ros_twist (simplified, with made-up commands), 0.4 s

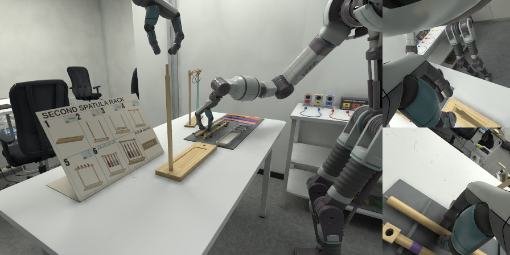R 676 -89 31, -19 5 -98, 95 -23 -20, 10, tips 22 42 153, 30 72 154, 6 72 154. L 701 412 447, 0 -2 -100, 74 68 -1, 29, tips 21 -33 153, 34 -83 154, 9 -83 154. Base. Camera 420 1089 420, 27 -91 -30, -96 -28 -1

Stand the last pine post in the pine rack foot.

right_twist: {linear: {x: 0.000, y: 0.000, z: 0.031}, angular: {x: 0.00, y: 0.00, z: 0.00}}
right_gripper: {position: 0.000}
right_thumb: {thumb_x: 0.000, thumb_y: 0.003, thumb_z: 0.000}
right_index: {index_x: 0.002, index_y: -0.003, index_z: 0.000}
right_middle: {middle_x: -0.001, middle_y: -0.003, middle_z: -0.002}
left_twist: {linear: {x: 0.000, y: 0.000, z: 0.000}, angular: {x: 0.00, y: 0.00, z: 0.00}}
left_gripper: {position: 0.029}
left_thumb: {thumb_x: 0.000, thumb_y: 0.000, thumb_z: 0.000}
left_index: {index_x: 0.000, index_y: 0.000, index_z: 0.000}
left_middle: {middle_x: 0.000, middle_y: 0.000, middle_z: 0.000}
cmd_vel: {linear: {x: 0.000, y: 0.000}, angular: {z: 0.000}}
